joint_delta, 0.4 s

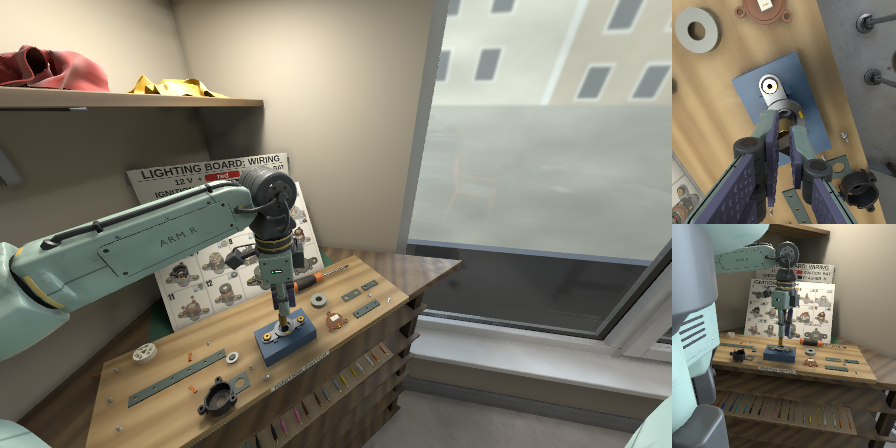R joints -49 113 66 118 -122 -98 31, 575 -111 124, 0 0 -100, -96 30 0, 8. Torso joints 586. Base. Camera 236 -44 484, 77 -43 -47, -48 -87 0

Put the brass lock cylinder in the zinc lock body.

R496507505492497504017498 T499 B500500500
